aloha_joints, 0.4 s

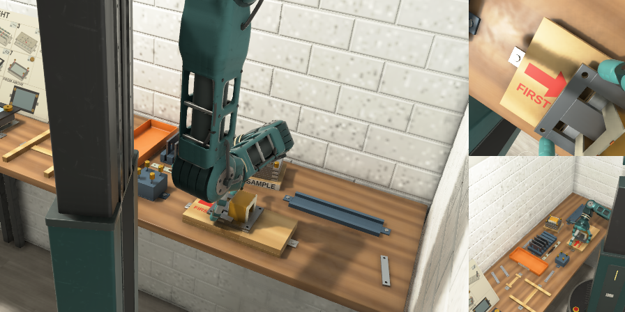R joints -57 -9 97 55 -97 84, 91 254 57, -25 10 -96, 88 -39 -27, 144, tips 0 -116 131, 54 31 153, -54 31 154. Torso joints 811. Base. Camera 88 -767 794, 3 85 -52, 100 2 9
[-0.997, -0.158, 1.699, 0.963, -1.688, 1.465, 0.97, 0.000, -0.116, 0.131, 0.054, 0.031, 0.153, -0.054, 0.031, 0.154, 0.811, 0.000, 0.000, 0.000]

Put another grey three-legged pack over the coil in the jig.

[-0.954, -0.151, 1.695, 0.957, -1.725, 1.443, 0.87, 0.000, -0.116, 0.132, 0.046, 0.027, 0.154, -0.044, 0.026, 0.153, 0.811, 0.000, 0.000, 0.000]
